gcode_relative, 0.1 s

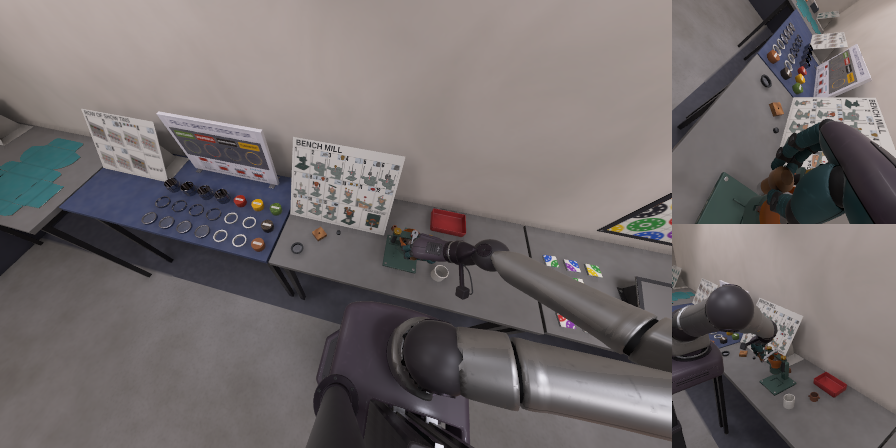R 356 -2 1030, 28 6 -96, 5 100 8, 18, tips 15 31 124, 25 64 125, 7 63 124, -10 43 56, -22 42 51. Base. Camera 4 170 1716, 50 14 -85, 26 -97 0

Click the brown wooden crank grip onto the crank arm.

G91 G1 X0.3 Y-0.1 Z1.4 A0.0 B0.9 C0.0 S3.1
